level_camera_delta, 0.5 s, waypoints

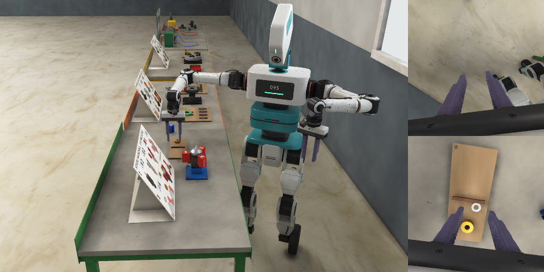R -168 931 1934, 0 100 0, -100 0 -4, 54. L 494 841 1552, 0 100 0, -76 0 65, 43. Base. Camera 989, 0 43 90, 100 0 0

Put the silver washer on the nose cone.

R500538499500500500484 B500500500
